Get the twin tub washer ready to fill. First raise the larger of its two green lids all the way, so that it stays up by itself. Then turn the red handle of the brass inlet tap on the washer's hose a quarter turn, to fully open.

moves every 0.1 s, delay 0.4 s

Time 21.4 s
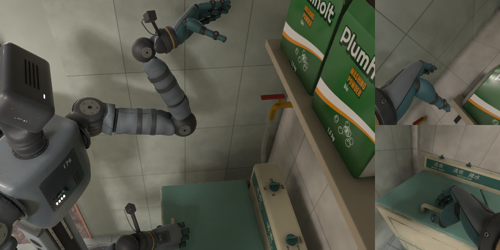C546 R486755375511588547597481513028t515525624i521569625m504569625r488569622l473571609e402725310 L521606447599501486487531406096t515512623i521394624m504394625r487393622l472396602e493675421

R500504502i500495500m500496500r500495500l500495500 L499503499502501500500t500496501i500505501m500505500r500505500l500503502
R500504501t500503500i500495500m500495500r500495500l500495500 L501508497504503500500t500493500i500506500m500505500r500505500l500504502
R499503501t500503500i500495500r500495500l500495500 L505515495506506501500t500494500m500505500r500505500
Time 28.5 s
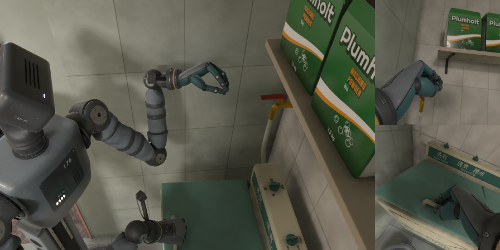C546 R486754376496594534599499515000t516546623i523554625m504550623r487550621l473551609e419717306 L523651432579531446444571458000t515459624i521449626m504451625r488449622l473447609e469715423

R516461502e527475497 L500504500505504501500
R518462502500500498500e527474498 L498505499505504501500
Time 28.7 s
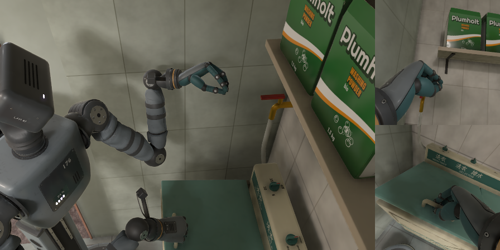C546 R487749376496594534599499514000t516546623i525554625m504550622r487550621l473551609e421716305 L523651432579531446444571458000t515459624i521449626m504451625r488449622l473447609e469715423

R519464502500500498500 L493513495507506501500
R521465503501500498500 L488521492510509502500
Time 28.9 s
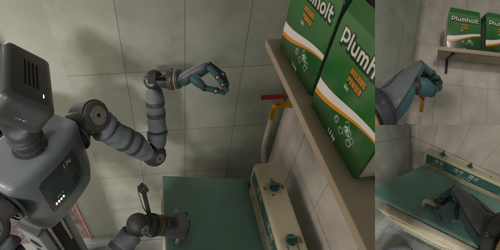C546 R490742376497594534599498514000t517546623i525554625m504549622r487550621l473551609e426712304 L523652432578531446443572460000t515459624i521449626m504451625r488449622l473447609e469715423

R523466503 L484525490512511502500
R525467503500499498500t502520490i495484493l501500500e521470505 L482526490513511502500
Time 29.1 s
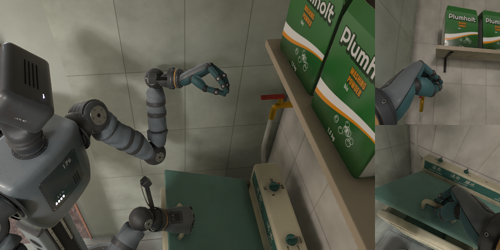C546 R492736376498594534599497514000t516546623i525553625m504549622r487550621l473551609e431707303 L524652432577534445442572463000t515459624i521449626m504451625r488449622l473447609e469715425

R527468503500500497500i495483492e520469507 L481527490514511502500
R528470504 L481525490513511502500
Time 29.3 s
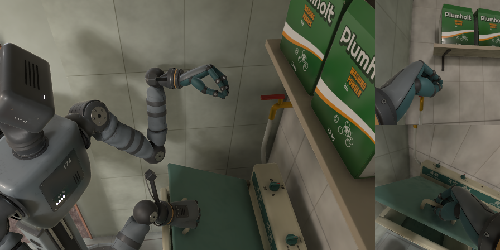C546 R498727377499594534599496514000t516547623i525553625m504549622r487550621l474551608e436702304 L523656431573538443439574471000t515459624i521449626m504451625r488449622l473447609e467716426

R528473503501500498500l499501500 L481522490512510502500
R530475501501500498500t505523488i502484493l499501500e515470511 L483520491511509502500e484506508
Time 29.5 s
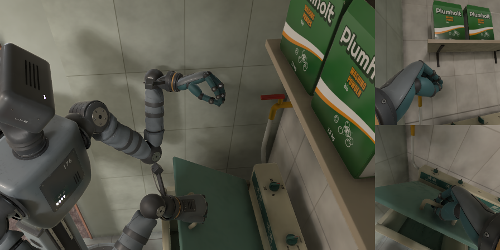C546 R503720377500594535599495513000t516547622i525553625m504549622r487550621l474551608e441698305 L520662429568544441436575482000t515459624i521449626m504451625r488449622l473447609e464718427

R529478501501500497500e514465510 L486516492509507502500e482505512
R526482501e511468511 L489512494506506502500e486503510
